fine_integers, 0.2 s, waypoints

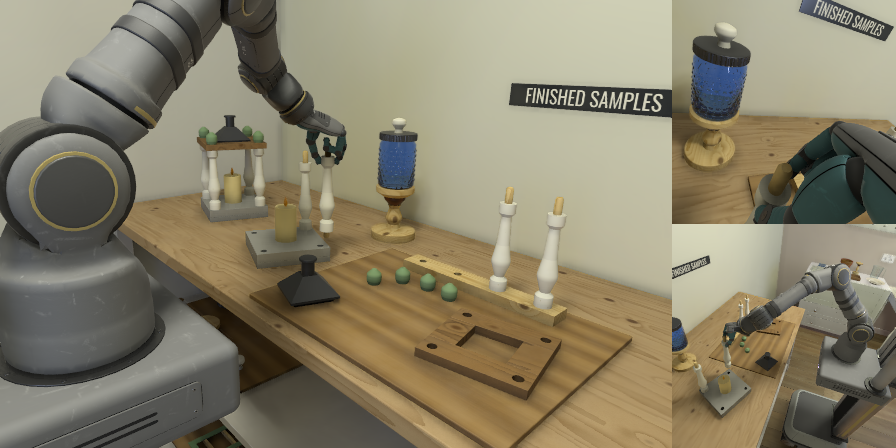R 573 245 1030, 29 32 -90, 75 -66 1, 12, tips 13 22 104, 12 56 105, 6 38 52. Base. Camera -38 -480 1199, 63 72 -30, 76 -65 2
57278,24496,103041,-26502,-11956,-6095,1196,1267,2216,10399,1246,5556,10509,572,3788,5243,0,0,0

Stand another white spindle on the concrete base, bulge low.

56705,25764,102590,-26373,-12171,-5993,0,1378,3180,10139,1439,4595,10240,571,3740,5308,-4,8,-3
